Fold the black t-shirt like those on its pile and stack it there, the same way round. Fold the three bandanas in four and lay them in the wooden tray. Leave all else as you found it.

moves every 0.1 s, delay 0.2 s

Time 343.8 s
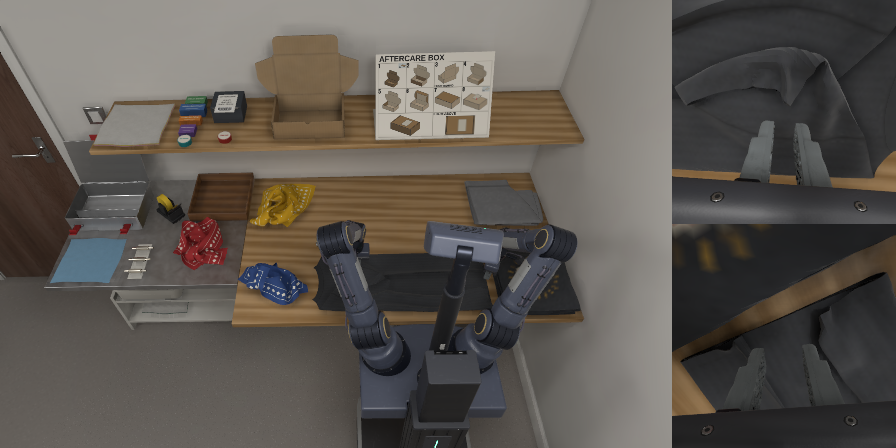C549 R636893526501600506461506408031e649777470 L508892538500600505400500502017e492779481

hold
L500500500500500500500
L500499499
hold
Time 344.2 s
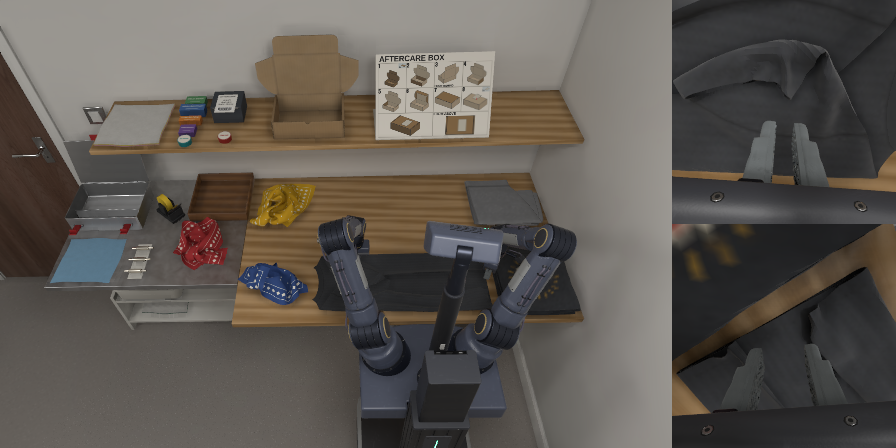C549 R636891526499600500455500411034e649778471 L509892541500600500400500502014e493781485

hold
hold
L499502502501500500500
L498505505502500500500
L497509508503500501500
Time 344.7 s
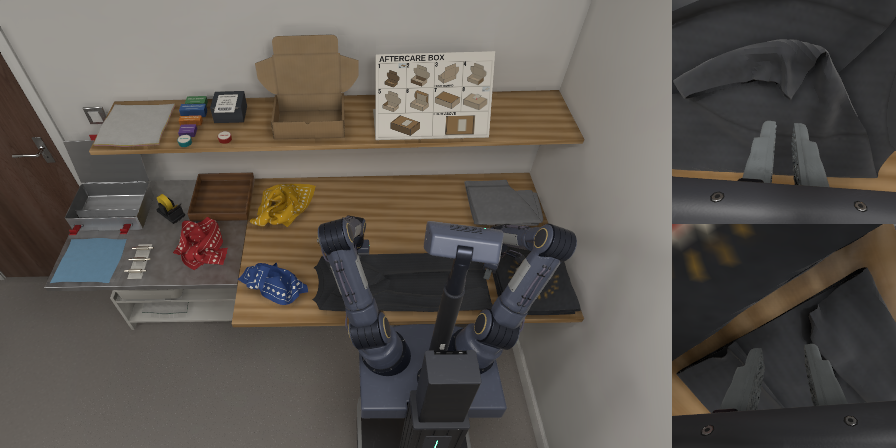C549 R636891526500600500455500411034e649778471 L508892541500600500400500502014e493781484

L497514510504500501500
L498519508505500501500
L498522504505500501500
L499523499
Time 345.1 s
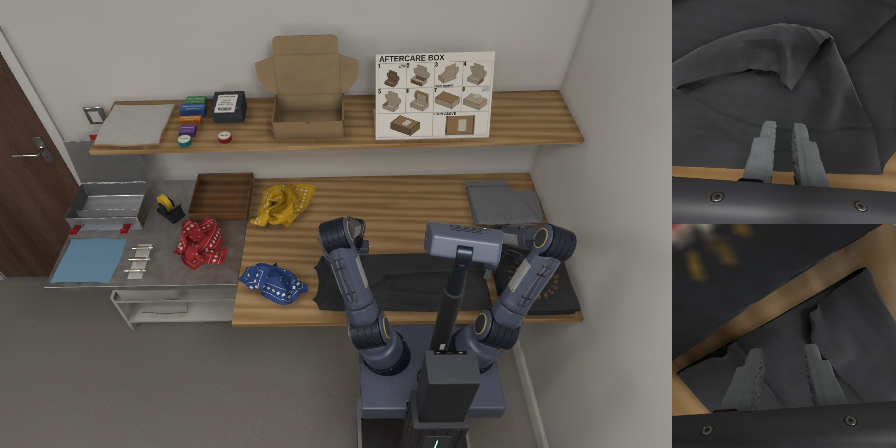C549 R636891526500600500455500411034e649778471 L508896544500600504400500502014e493782488

L500520494
L503513484
L505505475
L505500472
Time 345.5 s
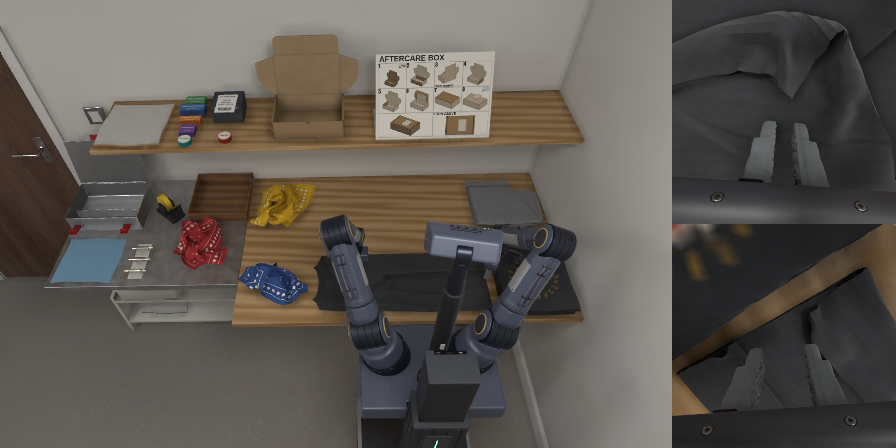C549 R636892526500600500455500411034e649778471 L508906545500600509400500502014e494786493

L506499472
L506499471
L505499472
L505500472
